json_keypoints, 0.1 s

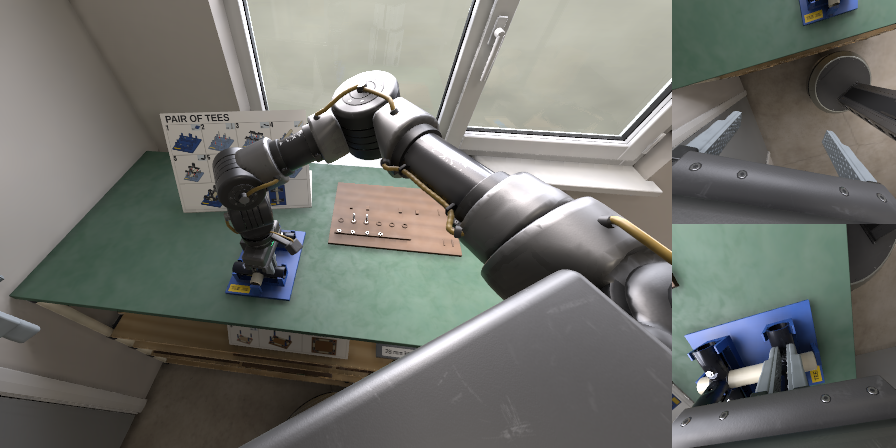R 495 -30 76, 0 0 -100, -82 57 0, 9. L 420 290 333, 0 0 -100, -87 -50 0, 110. Base. Camera 120 -32 656, 57 -27 -77, -43 -90 0
{"right": {"points": [494.7, -30.2, 195.8, 506.7, -38.4, 75.8, 482.5, -21.8, 75.9]}, "left": {"points": [420.1, 290.8, 453.5, 364.1, 258.0, 333.4, 476.8, 322.9, 333.5]}, "base": [0.0, 0.0, 0.000]}

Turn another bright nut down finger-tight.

{"right": {"points": [492.7, -29.1, 195.7, 502.2, -43.8, 75.7, 483.0, -14.1, 75.7]}, "left": {"points": [419.9, 290.7, 453.6, 364.0, 257.9, 333.5, 476.6, 322.8, 333.7]}}
